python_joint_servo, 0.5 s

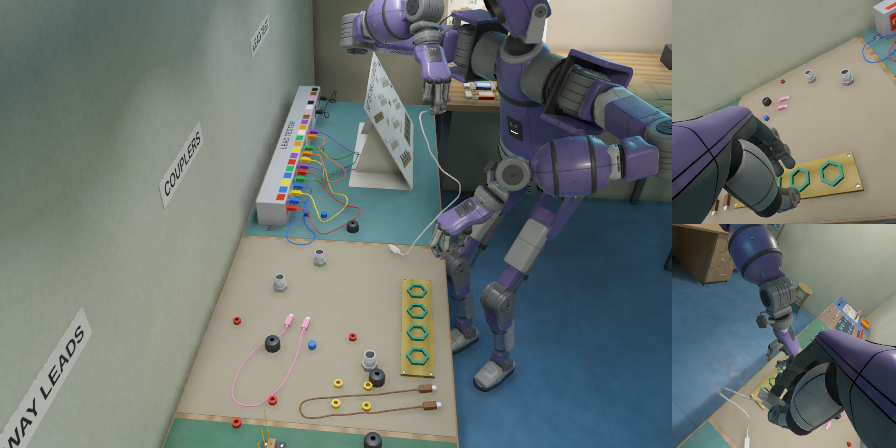R joints 123 32 -60 121 95 -82 26, 377 22 374, 2 1 -100, 41 91 1, 8, tips 16 34 124, 24 57 125, 7 56 125, -10 43 56. L joints 136 70 -122 119 64 -42 42, 503 241 153, 2 -1 -100, -94 33 -3, 20, tips 15 -29 124, 24 -65 125, 6 -65 126, -10 -40 66. Torso joints 428. Base. Camera 1249 912 966, -44 -66 -60, -83 56 -1
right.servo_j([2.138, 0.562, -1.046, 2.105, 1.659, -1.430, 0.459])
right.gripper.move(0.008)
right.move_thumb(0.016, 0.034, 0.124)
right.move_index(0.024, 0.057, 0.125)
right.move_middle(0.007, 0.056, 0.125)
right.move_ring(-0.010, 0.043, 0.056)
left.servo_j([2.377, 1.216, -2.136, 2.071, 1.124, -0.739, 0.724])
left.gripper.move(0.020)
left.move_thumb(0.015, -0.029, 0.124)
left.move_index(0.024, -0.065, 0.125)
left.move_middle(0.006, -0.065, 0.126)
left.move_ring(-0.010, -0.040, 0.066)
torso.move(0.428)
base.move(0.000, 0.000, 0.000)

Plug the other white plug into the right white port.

right.servo_j([2.061, 0.808, -0.939, 2.336, 1.767, -1.429, 0.451])
right.gripper.move(0.000)
right.move_thumb(0.018, 0.055, 0.118)
right.move_index(0.022, 0.048, 0.122)
right.move_middle(0.006, 0.046, 0.121)
right.move_ring(-0.010, 0.043, 0.055)
left.servo_j([2.377, 1.215, -2.136, 2.071, 1.123, -0.740, 0.725])
left.gripper.move(0.021)
left.move_thumb(0.014, -0.028, 0.125)
left.move_index(0.023, -0.065, 0.126)
left.move_middle(0.007, -0.065, 0.125)
